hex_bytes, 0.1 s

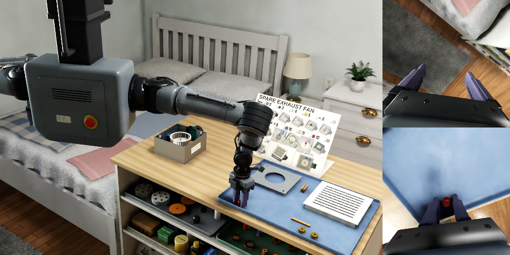R 213 986 1355, 1 100 0, 61 0 -79, 32. L -672 823 1709, 0 100 1, 98 0 -22, 94. Base. Camera 1004, 1 44 90, 100 -2 0

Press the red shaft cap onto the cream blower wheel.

800800800800800800FEF800800800800800800000800800800
